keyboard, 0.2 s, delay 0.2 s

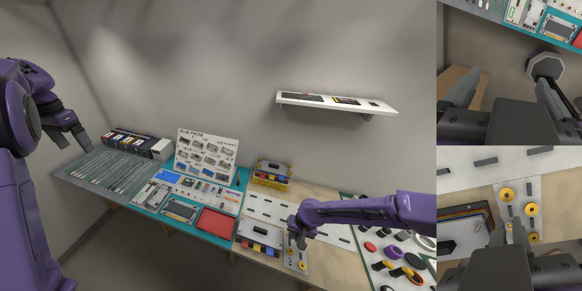R 327 696 266, 0 100 1, 94 0 -34, 15. L -479 297 390, 0 100 0, 98 0 -21, 94. Base. Camera 765, 0 60 80, 100 0 0

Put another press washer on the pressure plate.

R> a45 r1 w19 x3
